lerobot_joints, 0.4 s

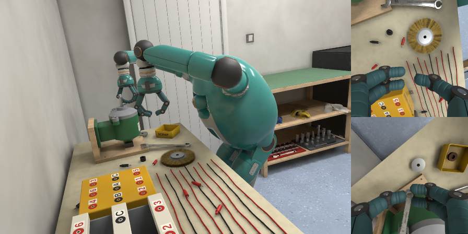R joints 128 73 -80 106 113 -85 -83, 489 -152 984, 1 15 -99, -81 57 8, 6, tips 0 -13 129, 12 9 131, -12 10 131. L joints 115 86 -60 109 -70 105 -149, 456 279 1018, 0 0 -100, -92 38 0, 14, tips 0 16 130, 12 -15 131, -12 -15 131. Torso joints 378. Base. Camera 638 1173 1282, -27 -92 -29, -94 32 -12
{"right_j1.pos": 128.1, "right_j2.pos": 73.0, "right_j3.pos": -80.5, "right_j4.pos": 105.8, "right_j5.pos": 113.4, "right_j6.pos": -85.4, "right_j7.pos": -83.2, "right_grip.pos": 4, "right_thumb_x.pos": 0.0, "right_thumb_y.pos": -13.3, "right_thumb_z.pos": 129.5, "right_index_x.pos": 11.5, "right_index_y.pos": 9.0, "right_index_z.pos": 130.5, "right_middle_x.pos": -11.5, "right_middle_y.pos": 9.9, "right_middle_z.pos": 130.8, "left_j1.pos": 115.4, "left_j2.pos": 86.5, "left_j3.pos": -60.5, "left_j4.pos": 109.1, "left_j5.pos": -69.8, "left_j6.pos": 105.2, "left_j7.pos": -148.9, "left_grip.pos": 11, "left_thumb_x.pos": 0.0, "left_thumb_y.pos": 16.0, "left_thumb_z.pos": 129.8, "left_index_x.pos": 11.5, "left_index_y.pos": -14.5, "left_index_z.pos": 130.8, "left_middle_x.pos": -11.5, "left_middle_y.pos": -15.0, "left_middle_z.pos": 130.9, "t1.pos": 377.9, "forward.pos": 0.0, "left.pos": 0.0, "turn_left.pos": 0.0}

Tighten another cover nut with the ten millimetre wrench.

{"right_j1.pos": 132.8, "right_j2.pos": 70.7, "right_j3.pos": -83.7, "right_j4.pos": 111.6, "right_j5.pos": 112.3, "right_j6.pos": -81.6, "right_j7.pos": -58.0, "right_grip.pos": 0, "right_thumb_x.pos": 0.0, "right_thumb_y.pos": -4.2, "right_thumb_z.pos": 124.3, "right_index_x.pos": 11.5, "right_index_y.pos": 3.4, "right_index_z.pos": 127.4, "right_middle_x.pos": -11.5, "right_middle_y.pos": 0.0, "right_middle_z.pos": 124.7, "left_j1.pos": 115.4, "left_j2.pos": 86.6, "left_j3.pos": -60.5, "left_j4.pos": 109.0, "left_j5.pos": -69.8, "left_j6.pos": 105.1, "left_j7.pos": -149.0, "left_grip.pos": 11, "left_thumb_x.pos": 0.0, "left_thumb_y.pos": 15.5, "left_thumb_z.pos": 129.4, "left_index_x.pos": 11.5, "left_index_y.pos": -14.9, "left_index_z.pos": 130.9, "left_middle_x.pos": -11.5, "left_middle_y.pos": -14.7, "left_middle_z.pos": 130.7, "t1.pos": 377.8, "forward.pos": -0.1, "left.pos": -0.1, "turn_left.pos": 0.0}
